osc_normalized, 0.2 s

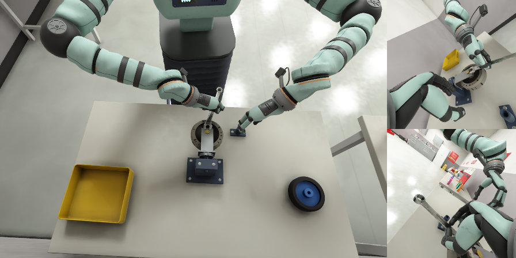R 430 20 110, -10 25 -96, 37 91 20, 3, tips 14 27 90, 15 48 92, 5 37 53. L 527 110 174, 4 -10 -99, -35 93 -10, 37, tips 13 -15 104, 18 -63 106, 4 -64 105. Base. Camera 787 -86 720, -43 4 -90, 9 100 1

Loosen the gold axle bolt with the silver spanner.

[0.021, -0.001, -0.008, 0.006, -0.008, -0.001, 1.00, -0.004, -0.006, 0.006, 0.000, 0.000, 0.000, 0.000, 0.000, 0.000, -0.274, 0.055, -0.006, 0.000, -0.007, -0.119, 0.09, 0.000, 0.000, 0.000, 0.000, 0.000, 0.000, 0.000, 0.000, 0.000, 0.000, 0.000, 0.000]
